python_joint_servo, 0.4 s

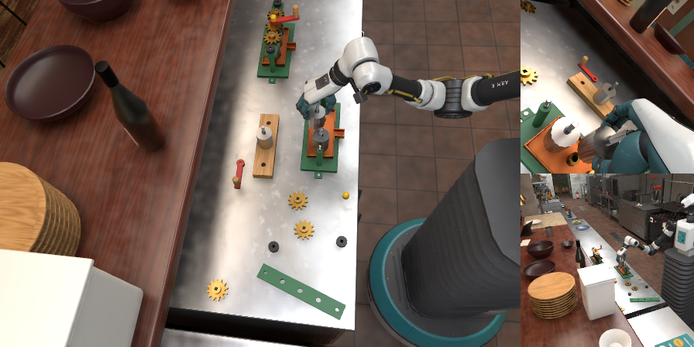R joints 19 25 112 26 -90 4, 503 -327 127, 1 -1 -100, 100 10 1, 39, tips 15 19 124, 24 74 125, 6 73 125, -10 43 56, -22 42 50. Torso joints 410. Base. Camera 564 333 1078, 10 -44 -89, -99 0 -11
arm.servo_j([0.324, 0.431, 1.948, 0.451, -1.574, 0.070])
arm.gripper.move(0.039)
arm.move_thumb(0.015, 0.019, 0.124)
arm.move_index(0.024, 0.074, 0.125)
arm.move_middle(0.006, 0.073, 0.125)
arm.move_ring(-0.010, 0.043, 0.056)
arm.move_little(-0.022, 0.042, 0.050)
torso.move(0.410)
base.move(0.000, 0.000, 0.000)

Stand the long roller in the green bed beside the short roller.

arm.servo_j([0.258, 0.452, 1.995, 0.476, -1.552, 0.080])
arm.gripper.move(0.025)
arm.move_thumb(0.019, 0.056, 0.112)
arm.move_index(0.022, 0.054, 0.120)
arm.move_middle(0.006, 0.055, 0.119)
arm.move_ring(-0.011, 0.042, 0.057)
arm.move_little(-0.021, 0.042, 0.050)
